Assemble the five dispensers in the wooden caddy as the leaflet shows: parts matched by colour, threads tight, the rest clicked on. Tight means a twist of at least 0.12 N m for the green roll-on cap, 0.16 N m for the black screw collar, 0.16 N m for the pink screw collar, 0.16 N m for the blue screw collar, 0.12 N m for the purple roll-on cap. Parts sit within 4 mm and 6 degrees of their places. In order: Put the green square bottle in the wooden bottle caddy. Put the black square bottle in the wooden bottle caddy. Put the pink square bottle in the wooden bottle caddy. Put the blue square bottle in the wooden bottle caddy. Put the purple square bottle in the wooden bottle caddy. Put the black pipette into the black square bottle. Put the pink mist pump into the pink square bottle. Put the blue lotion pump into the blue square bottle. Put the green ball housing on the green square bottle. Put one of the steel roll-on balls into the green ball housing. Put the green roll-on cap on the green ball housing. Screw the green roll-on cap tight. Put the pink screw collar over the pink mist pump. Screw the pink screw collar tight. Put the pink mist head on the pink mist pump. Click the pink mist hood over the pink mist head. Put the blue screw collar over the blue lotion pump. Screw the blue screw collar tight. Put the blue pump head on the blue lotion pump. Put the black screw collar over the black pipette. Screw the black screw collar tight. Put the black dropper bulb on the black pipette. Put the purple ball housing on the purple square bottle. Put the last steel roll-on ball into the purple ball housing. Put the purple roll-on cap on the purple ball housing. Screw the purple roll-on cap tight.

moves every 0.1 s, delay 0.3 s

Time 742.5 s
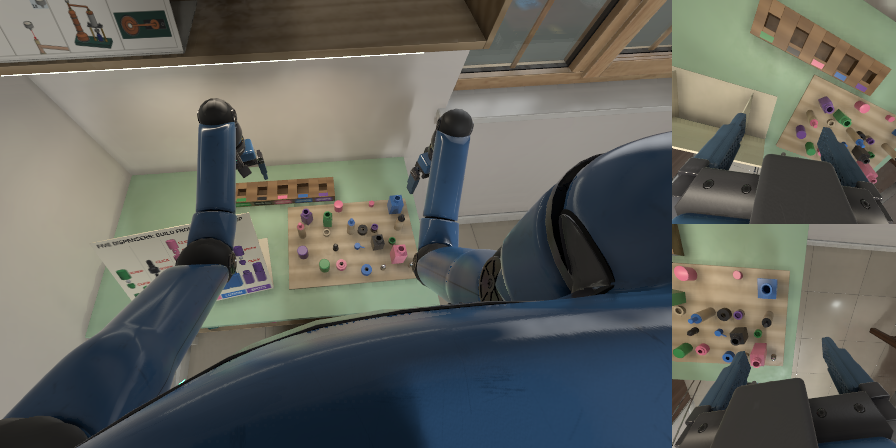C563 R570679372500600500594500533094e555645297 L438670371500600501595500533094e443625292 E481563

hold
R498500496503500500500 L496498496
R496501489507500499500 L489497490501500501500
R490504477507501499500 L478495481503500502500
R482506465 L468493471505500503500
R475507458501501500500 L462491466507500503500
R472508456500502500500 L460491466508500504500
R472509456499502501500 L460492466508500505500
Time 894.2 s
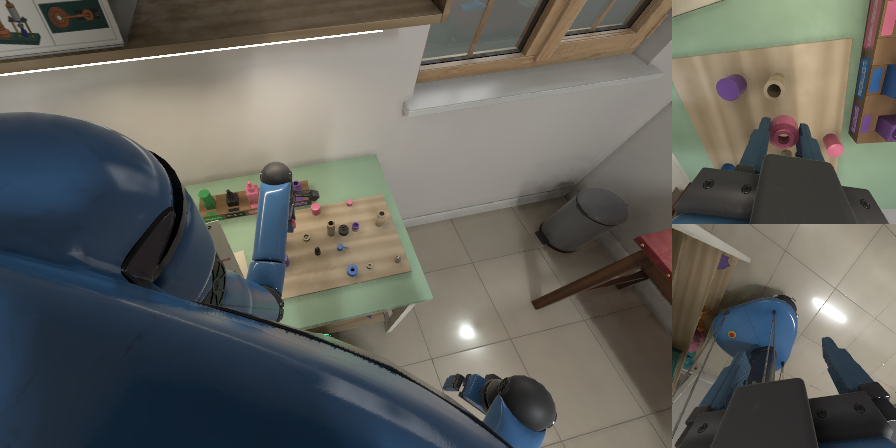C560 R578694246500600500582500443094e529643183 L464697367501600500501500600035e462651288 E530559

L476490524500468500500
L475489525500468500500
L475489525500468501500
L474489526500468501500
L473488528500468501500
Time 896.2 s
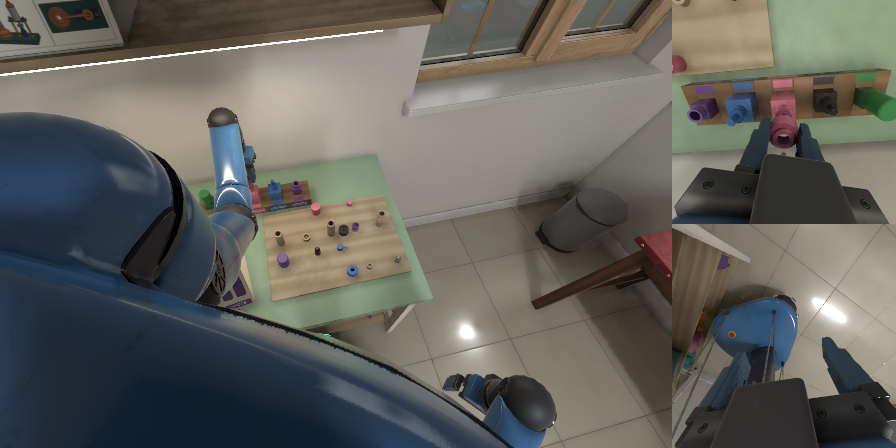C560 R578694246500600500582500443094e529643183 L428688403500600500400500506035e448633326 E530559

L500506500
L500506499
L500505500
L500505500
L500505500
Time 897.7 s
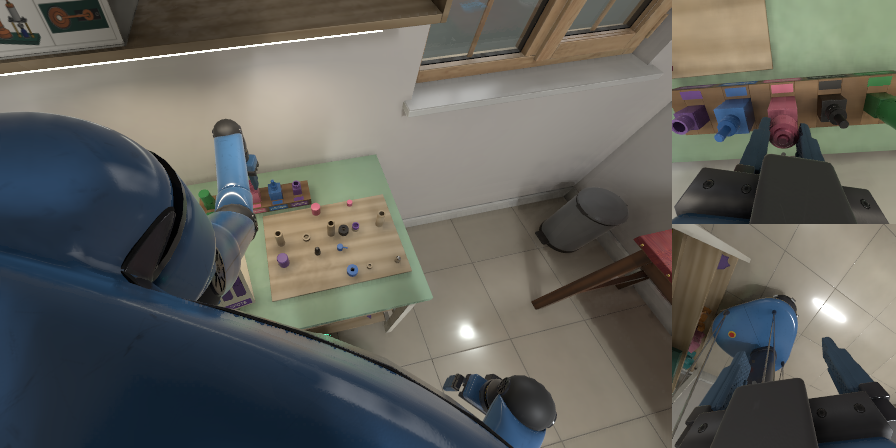C560 R578694246500600500582500443094e529643183 L428697403500600500400500506035e447633326 E530559

hold
L500502500499523500500
L500502500499546500500
L500502500500553500500
L500502500500554500500
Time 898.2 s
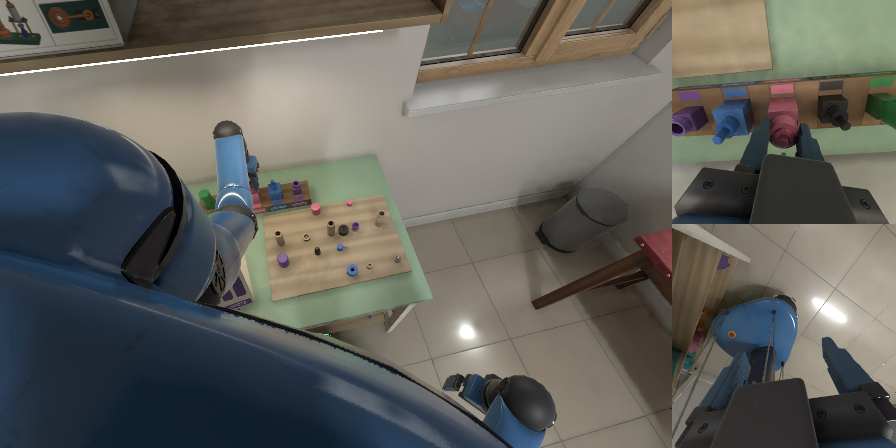C560 R578694246500600500582500443094e529643183 L428698404500600500401500511035e447633326 E530559

L500502500500554500500
L500501500500554500500
L500501500500554500500
L500501500500554500500
L500501500500554500500
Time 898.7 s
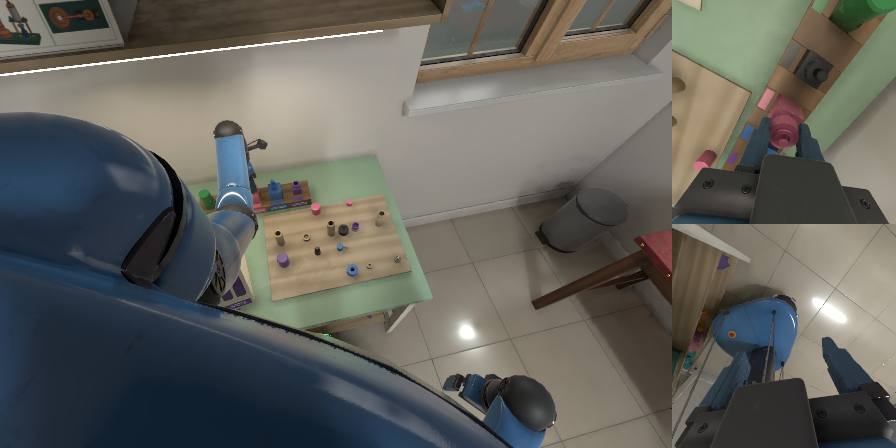C560 R578694246500600500582500442094e529643183 L428698404500600500456500590035e447632327 E530559

L500501500500554499500
L500501500500554499500
L500501500500554500500
L500501500500554500500
L500501500500554499500
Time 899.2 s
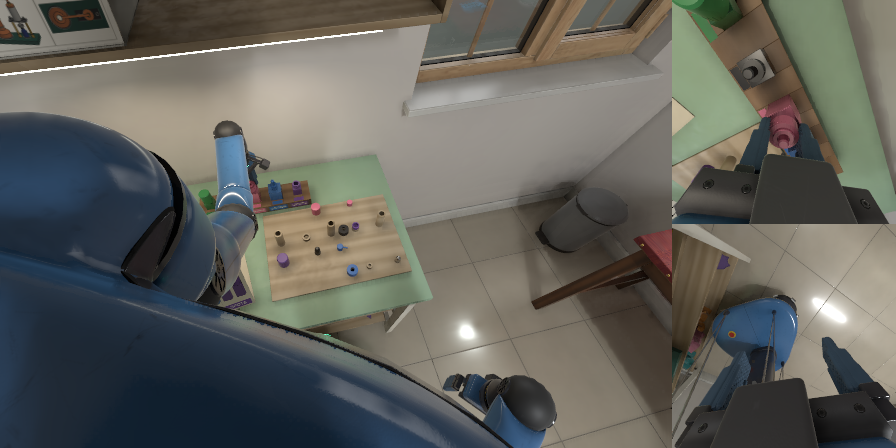C560 R578694246500600500582500443094e529643183 L428698404500600500555500584035e447633326 E530559

L500501500500553499500
L500501500500554499500
L500501500500554500500
L500501500500553500500
L500501500500554499500
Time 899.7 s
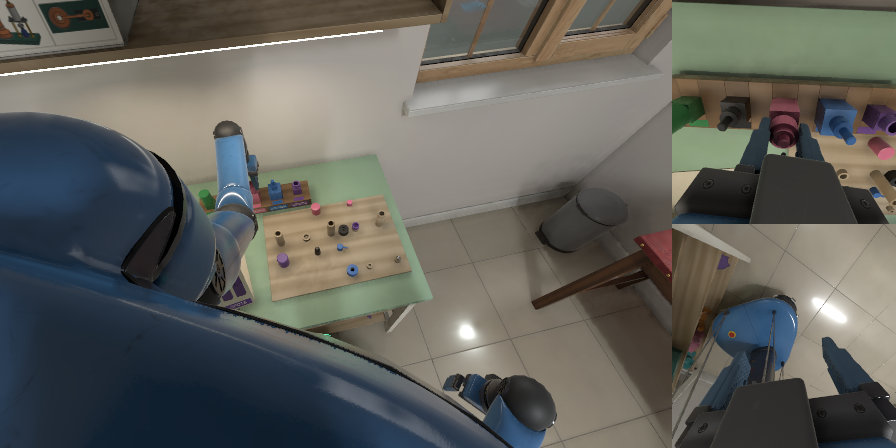C560 R578694246500600500582500443094e529643183 L428698404500600500600500496035e447633326 E530559

L500501500500554499500
L500501500500553499500
L500501500500553499500
L500501500500554500500
L500501500500554500500
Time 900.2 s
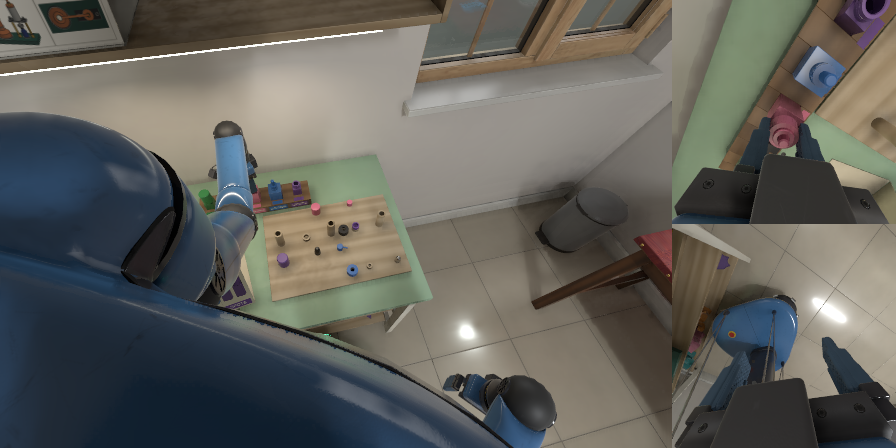C560 R578694246500600500582500442094e529643183 L428698404500600500548500412035e447633326 E530559

L500501500500553499500
L500501500500553499500
L500501500500554500500
L500501500500549500514
L500501500500531500509
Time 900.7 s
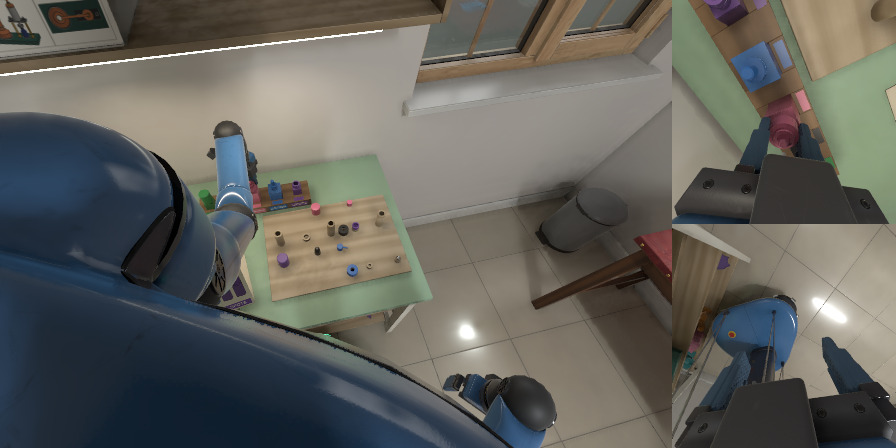C560 R578694246500600500582500443094e529643183 L428698404500600500450500414035e447632327 E530559

L500501500500511500500
hold
hold
L500499500500500500500
hold
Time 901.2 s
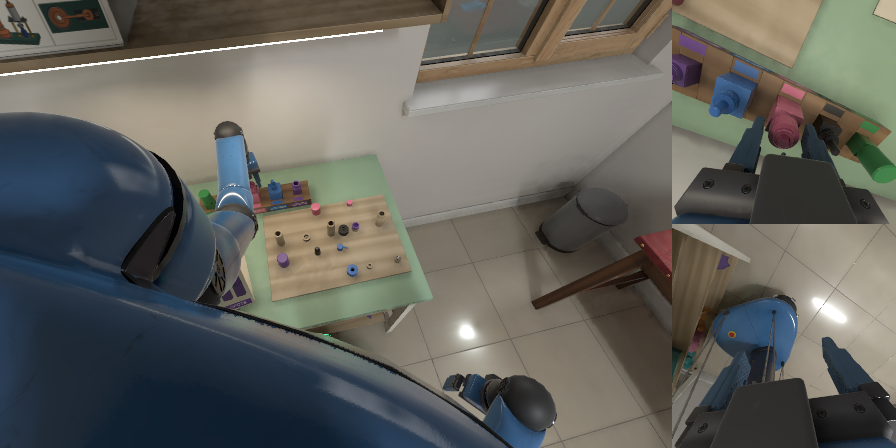C560 R578694246500600500582500443094e529643183 L428699403500600500410500456049e448633326 E530559

hold
hold
L500500500500478500500
L500500500500456500500
L500500499500450500500
L500500499500450500500
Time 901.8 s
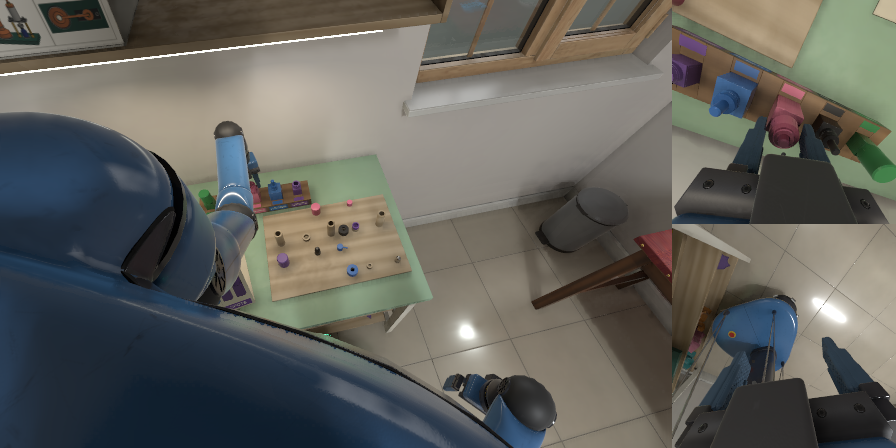C560 R578694246500600500582500443094e529643183 L428699404500600500417500444044e448633326 E530559

L500500500500449500500
L500499500499449500500
L500499500499449500500
L499500500500449501500
L500500500500449501500
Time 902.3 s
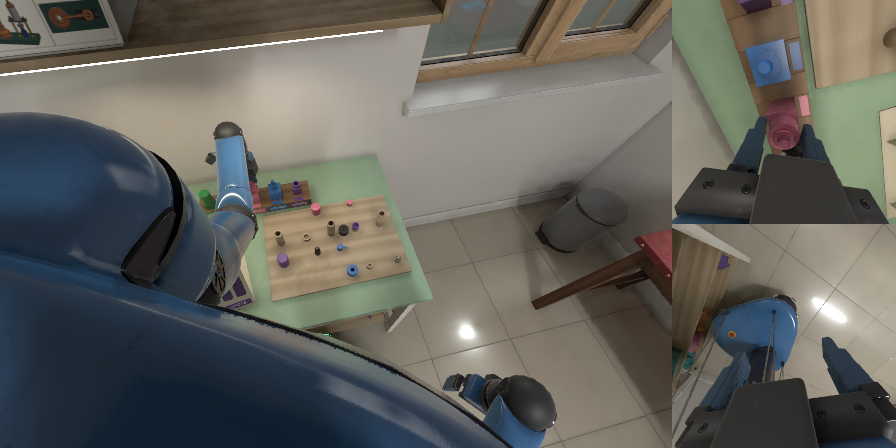C560 R578694246500600500582500443094e529643183 L428699403500600500490500401044e447633326 E530559

L500500500500450500500
L500499500500450500500
L500499500500449500500
L500500500499449500500
L500500500499449500500
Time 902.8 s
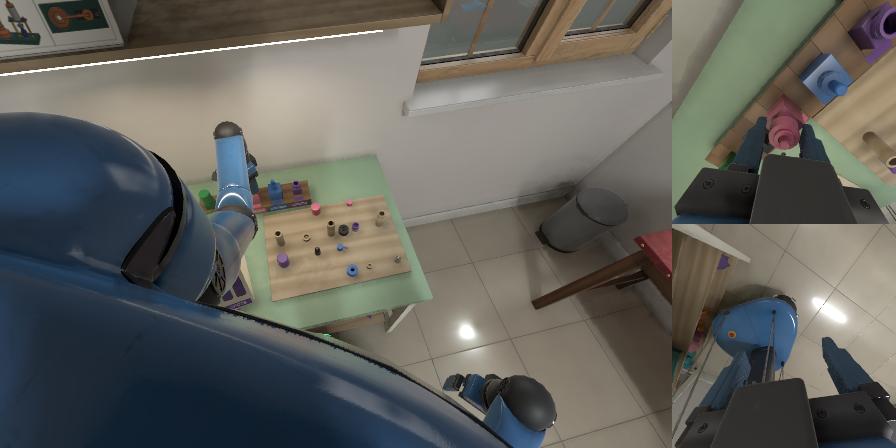C560 R578694246500600500582500442094e529643183 L428699403500600500582500443044e447633326 E530559

L500500500500449501500
L500500499500449501500
L500500500500450500500
L500499500500450500500
L500499500500449500500
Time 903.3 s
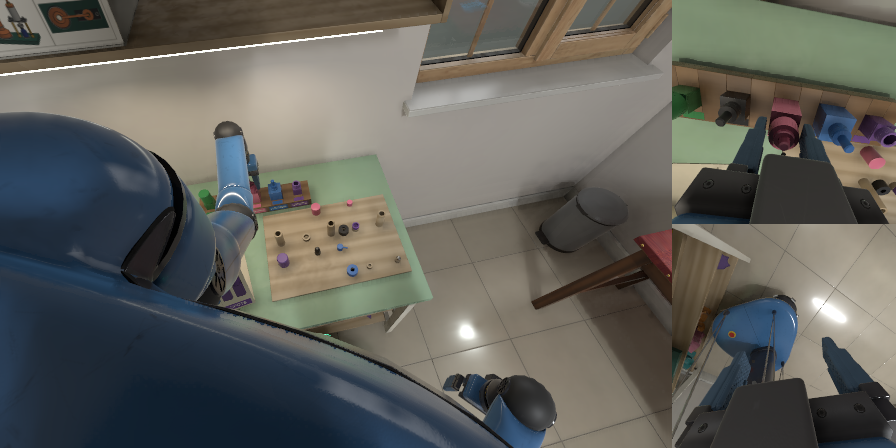C560 R578694246500600500582500443094e529643183 L428699403500600500596500528044e447633326 E530559

L500500500500449500500
L500500500500449500500
L500500500500449501500
L500500500500449501500
L500500500500449500500
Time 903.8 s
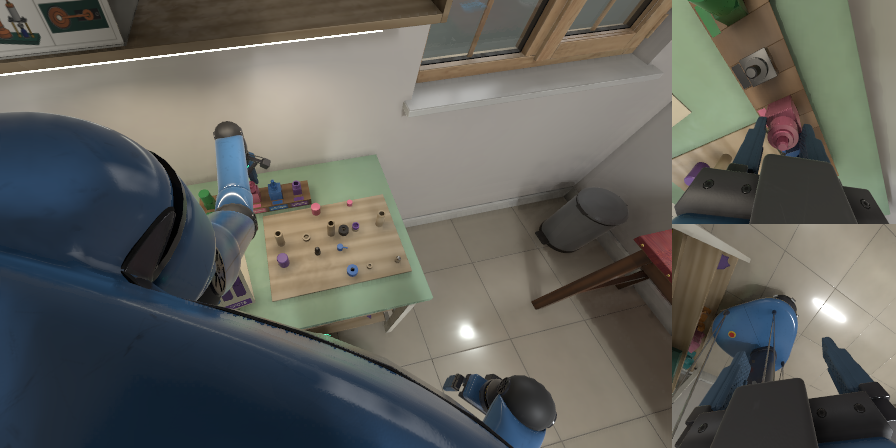C560 R578694246500600500582500443094e529643183 L428699403500600500531500595044e447633326 E530559

L500499500500449500500
L500499500500449500500
L500500500500450500500
L500500499500450500500
L500499499500450501500
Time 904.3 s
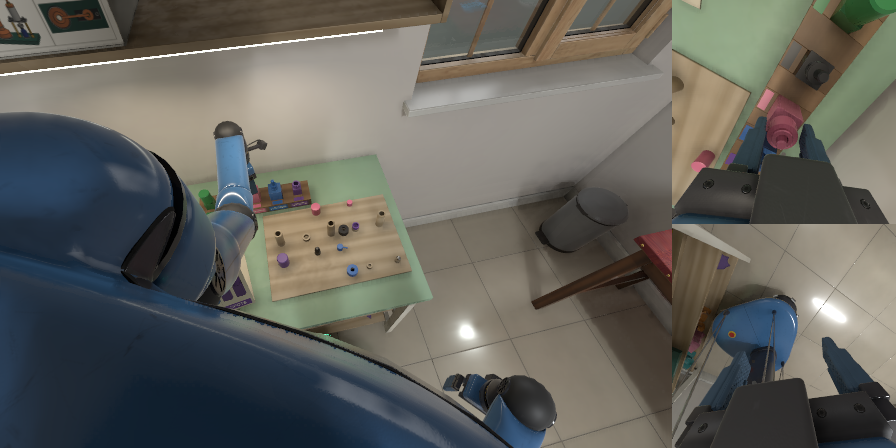C560 R578694246500600500582500443094e529643183 L428698404500600500438500579044e447632326 E530559

L500500500499453501486
L500500500500471500500
L500500500500490500500
L500500500500498500500
hold
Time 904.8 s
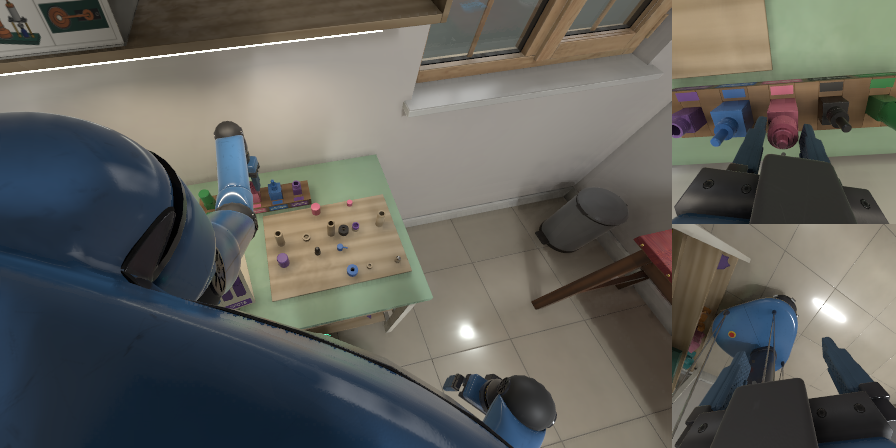C560 R578694246500600500582500443094e529643183 L428699404500600500400500500044e447632327 E530559

hold
L500499500500500500492
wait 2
L500500500500522500500
L500500500500544500500
L500499500501551500500
L500499500501550499500
L500500500500550499500
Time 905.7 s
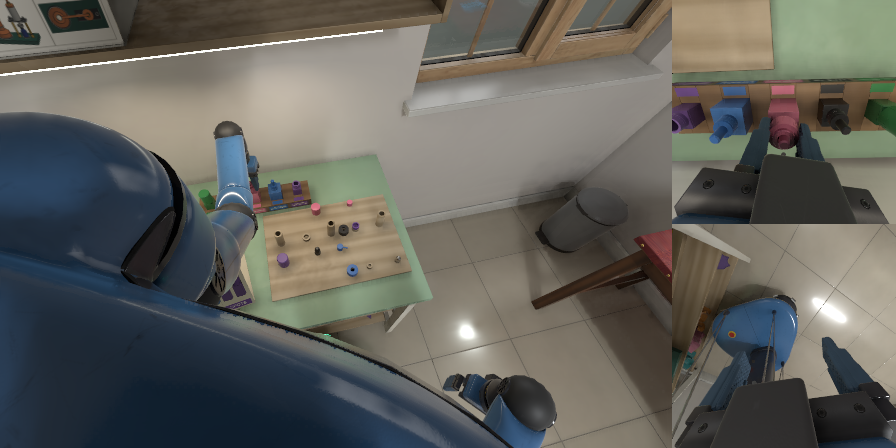C560 R578694246500600500582500442094e529643183 L428699403500600499400500510036e447632327 E530559

L500500500500551500500
L500500500500551500500
L500500500500551499500
L500500500500551499500
L500500500500551500500
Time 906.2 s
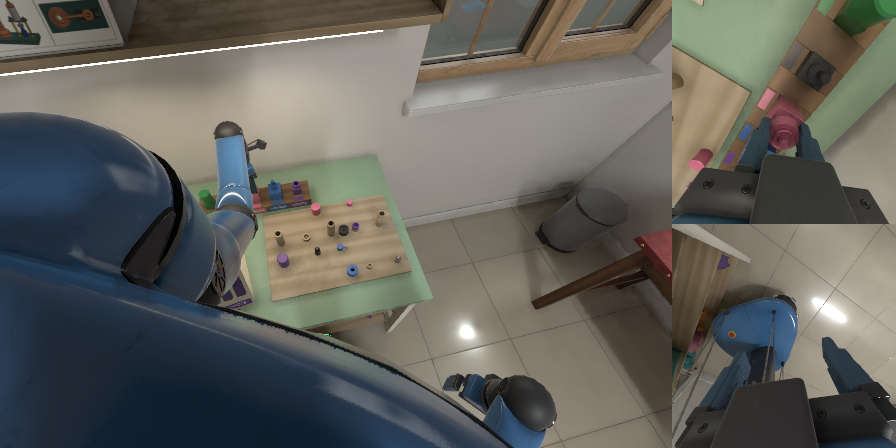C560 R578694246500600500582500443094e529643183 L428699403500600500452500588036e448633326 E530559

L500500500500551500500
L500500500500551499500
L500500500500550499500
L500500499500550500500
L500500499500551500500
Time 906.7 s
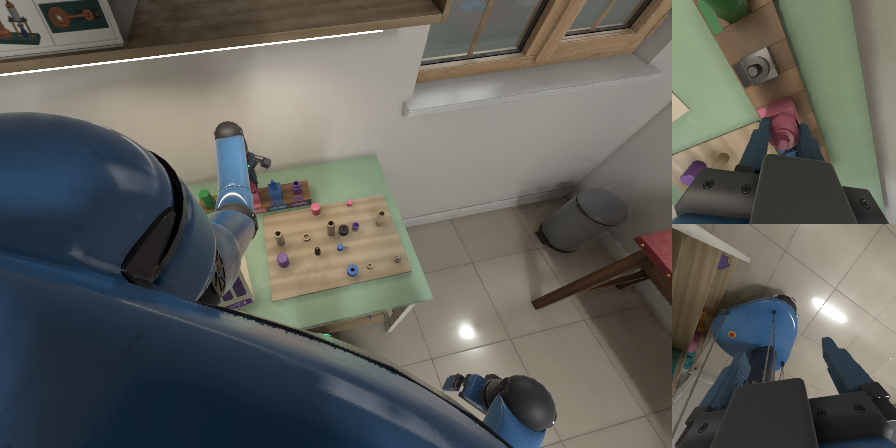C560 R578694246500600500582500442094e529643183 L428699404500600500546500589036e448632326 E530559

L500499500500551500500
L500499500500551500500
L500499500500551500500
L499499500500551500500
L499500500500551500500
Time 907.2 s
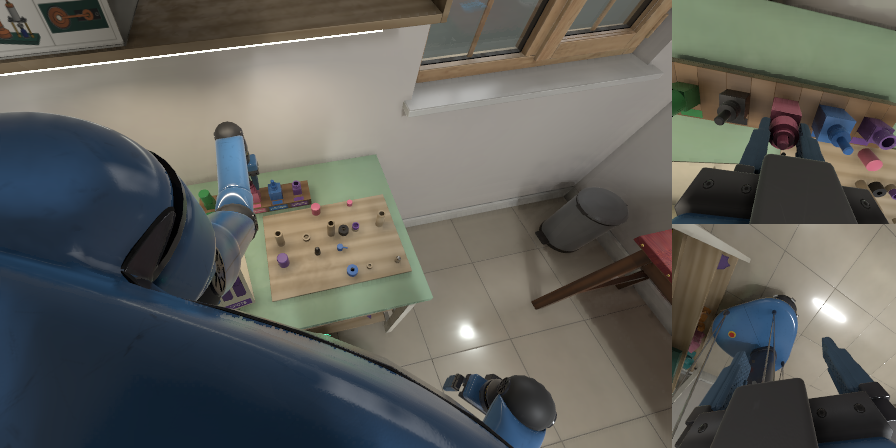C560 R578694246500600500582500443094e529643183 L428699403500600500599500512036e447633326 E530559

L499500500500551500500
L500499499500551500500
L500499499500551500500
L500500500500550500500
L499500500500550500500
